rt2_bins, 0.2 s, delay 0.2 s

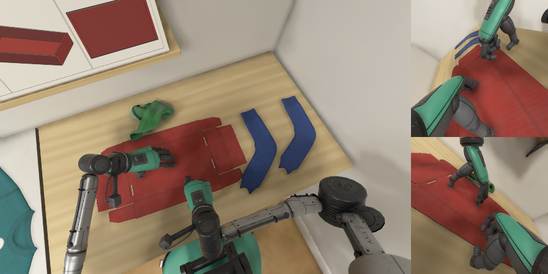R 375 -44 15, 9 -2 -100, 99 -8 9, 21, tips 16 22 106, 17 72 108, 6 44 74, -10 40 66, -21 39 59. L 502 48 15, 1 -3 -100, 1 100 -3, 96, tips 15 11 122, 21 -106 124, 4 -106 125, -13 -107 122, -28 -104 102. Base. Camera 300 -54 676, 35 -14 -93, -38 -93 0

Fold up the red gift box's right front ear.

0 128 128 123 128 128 128 199 128 128 128 128 128 128 128 128 128 128 128 128 128 128 128 128 128 128 128 128 128 25 128 128 128 128 128 128 128 128 128 128 128 128 128 128 128 128 128 128
